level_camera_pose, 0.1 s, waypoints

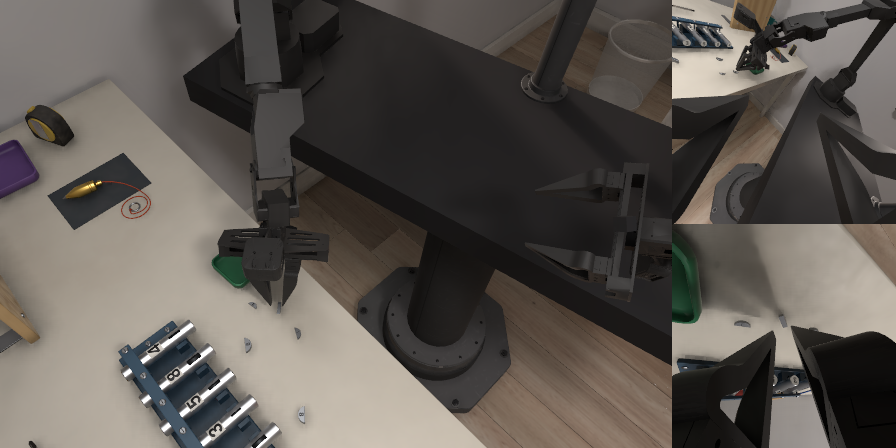R -90 694 351, -3 88 -47, 100 1 -5, 16. L 241 507 359, -87 32 37, 28 -31 91, 66. Camera 726, 0 82 57, 100 0 0
R478674338497588453600501495016 L560627340413532537528469591066

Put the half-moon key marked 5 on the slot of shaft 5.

R478674337497589454600501495016
